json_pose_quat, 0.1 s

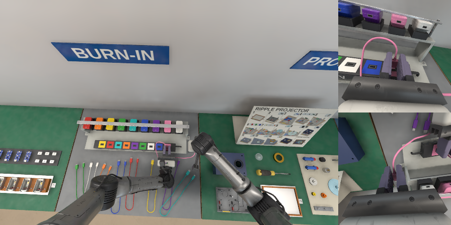R 317 -139 154, 0 0 -100, 5 100 0, 11. L 331 12 73, 100 -5 -6, -5 -100 -1, 15. Base. Head 0 69. Camera 216 0 941, 36 0 -93, 0 -100 0
{"right": {"position": [0.317, -0.139, 0.154], "rotation": [0.001, 0.026, 1.000, 0.001], "gripper": 0.011}, "left": {"position": [0.331, 0.012, 0.073], "rotation": [0.014, 0.729, -0.019, 0.684], "gripper": 0.015}, "base": [0.000, 0.000, 0.000], "head": [-0.001, 1.199]}

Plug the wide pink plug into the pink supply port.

{"right": {"position": [0.317, -0.140, 0.154], "gripper": 0.000}, "left": {"position": [0.331, 0.011, 0.067], "gripper": 0.000}}
